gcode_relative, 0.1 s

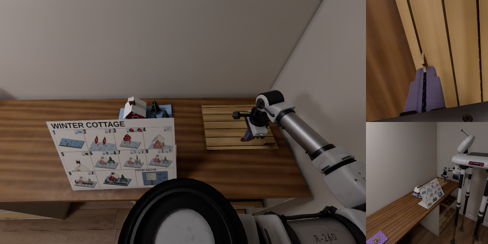R 607 -288 79, 0 0 -100, 100 2 0, 2. Base. Head 0 53. Camera 244 0 667, 61 0 -80, 0 -100 0

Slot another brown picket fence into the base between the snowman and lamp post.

G91 G1 X3.7 Y22.0 Z2.9 A-0.1 B-0.1 C0.4 S0.0
